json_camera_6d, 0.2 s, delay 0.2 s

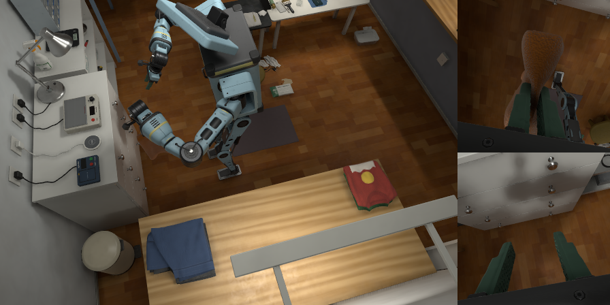R -478 -403 1809, -52 49 70, -25 -87 43, 49. L -391 -94 1533, 1 44 90, -25 -87 43, 9. Base. Camera 2414, -1 -44 -90
{"right": {"position": [-0.478, -0.403, 1.809], "rotation": [-0.821, -0.046, -0.570, -0.247, -0.870, 0.426], "gripper": 0.049}, "left": {"position": [-0.391, -0.094, 1.533], "rotation": [-0.968, 0.229, -0.099, -0.249, -0.867, 0.431], "gripper": 0.009}, "base": [0.000, 0.000, 0.000]}

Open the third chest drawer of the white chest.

{"right": {"position": [-0.479, -0.403, 1.809], "rotation": [-0.821, -0.045, -0.568, -0.247, -0.871, 0.425], "gripper": 0.049}, "left": {"position": [-0.393, -0.093, 1.533], "rotation": [-0.970, 0.222, -0.094, -0.241, -0.869, 0.432], "gripper": 0.005}, "base": [-0.003, -0.001, -0.017]}
